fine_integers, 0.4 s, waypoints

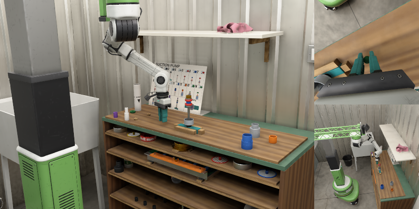R 634 65 49, 0 0 -100, 25 97 0, 20. Base. Camera -674 -1124 607, 70 66 -26, 68 -73 -3
63399,6470,4877,-3948,-31133,50,1954,0,0,0

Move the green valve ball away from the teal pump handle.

63371,6562,2834,-3978,-31144,35,0,0,6,2
